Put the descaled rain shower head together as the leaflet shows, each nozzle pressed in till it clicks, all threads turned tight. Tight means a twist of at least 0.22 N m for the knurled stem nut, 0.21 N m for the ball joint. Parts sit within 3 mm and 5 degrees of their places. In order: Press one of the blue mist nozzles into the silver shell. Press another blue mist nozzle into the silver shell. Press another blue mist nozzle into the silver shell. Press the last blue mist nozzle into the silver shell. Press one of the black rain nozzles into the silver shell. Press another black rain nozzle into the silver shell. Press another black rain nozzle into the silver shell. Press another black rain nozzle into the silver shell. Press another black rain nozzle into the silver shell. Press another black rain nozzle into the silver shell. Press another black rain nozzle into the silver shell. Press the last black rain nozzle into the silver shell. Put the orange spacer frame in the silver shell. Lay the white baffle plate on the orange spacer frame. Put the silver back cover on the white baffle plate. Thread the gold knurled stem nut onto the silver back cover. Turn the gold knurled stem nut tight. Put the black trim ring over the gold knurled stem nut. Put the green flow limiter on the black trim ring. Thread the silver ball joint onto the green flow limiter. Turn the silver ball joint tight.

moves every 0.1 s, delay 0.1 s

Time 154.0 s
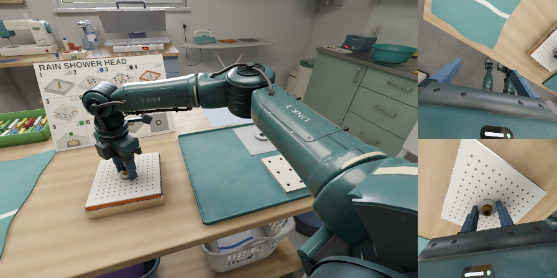C536 R445601342500600500583500444039e519538333 L386553282500600500583500556110e378516209 E465536

R500516500
R500515500
hold
hold
R500510500
R500505500
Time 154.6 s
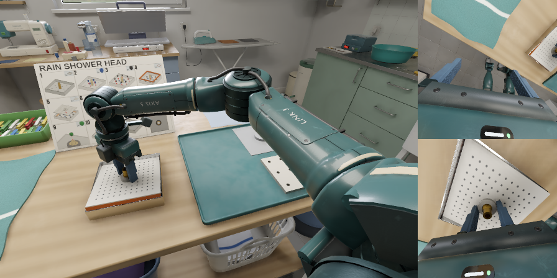C536 R445603342500600499583499444040e517540333 L386553282500600500583500556110e378516210 E465536

R500501500
R500497500
R500493500
R500492500
R500494500
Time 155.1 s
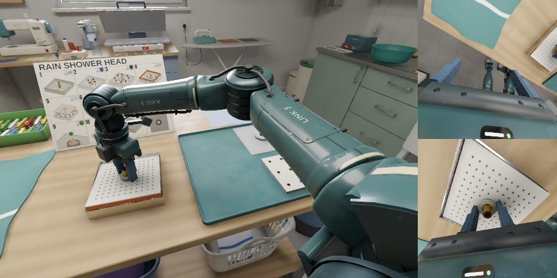C536 R445602341499600500583501444039e519539333 L386553282500600500583500556110e378516209 E465536

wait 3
R500500500
hold
hold
R500491500
R500481500
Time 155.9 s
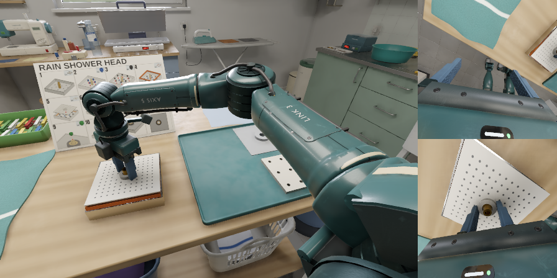C536 R445601342499600501583501444039e519538333 L386553282500600500583500556110e378516209 E465536

R500474500
R502473501
R510477507
R520483513501499500500
R534491522
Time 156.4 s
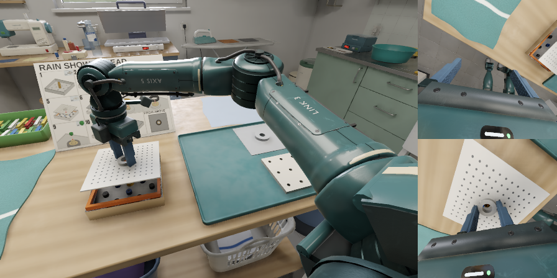C536 R448589343499600501583502444039e521533333 L386553282500600500583500556110e378516209 E465536

R543497528502499501500
R549500531502500501500
R549501531502500501500e545500504
R549501531502499500500e543500501
R549501532502499500500e543500498
